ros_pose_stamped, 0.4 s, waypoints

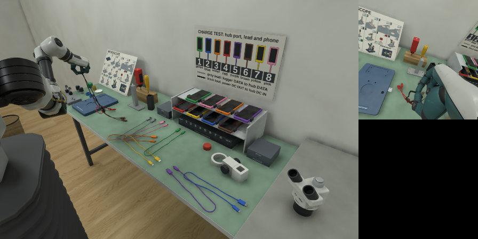R 625 -329 1054, 30 5 -95, 18 -98 0, 0, tips 17 38 106, 20 51 108, 7 45 63, -10 43 56, -22 42 51. Base. Camera -634 -342 1442, 78 -34 -52, -42 -91 -4
pose: {position: {x: 0.6248, y: -0.3293, z: 1.0539}, orientation: {x: -0.984, y: -0.088, z: -0.156, w: 0.013}}
gripper: {position: 0.0000}
thumb: {thumb_x: 0.0173, thumb_y: 0.0377, thumb_z: 0.1064}
index: {index_x: 0.0195, index_y: 0.0506, index_z: 0.1077}
middle: {middle_x: 0.0066, middle_y: 0.0454, middle_z: 0.0626}
ring: {ring_x: -0.0098, ring_y: 0.0429, ring_z: 0.0563}
little: {little_x: -0.0223, little_y: 0.0420, little_z: 0.0506}
base: {forward: 0.0000, left: 0.0000, turn_left: 0.000}

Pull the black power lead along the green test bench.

pose: {position: {x: 0.6256, y: -0.3489, z: 1.0883}, orientation: {x: -0.983, y: -0.102, z: -0.153, w: 0.015}}
gripper: {position: 0.0003}
thumb: {thumb_x: 0.0191, thumb_y: 0.0490, thumb_z: 0.1001}
index: {index_x: 0.0214, index_y: 0.0413, index_z: 0.1013}
middle: {middle_x: 0.0066, middle_y: 0.0454, middle_z: 0.0625}
ring: {ring_x: -0.0098, ring_y: 0.0430, ring_z: 0.0563}
little: {little_x: -0.0221, little_y: 0.0420, little_z: 0.0505}
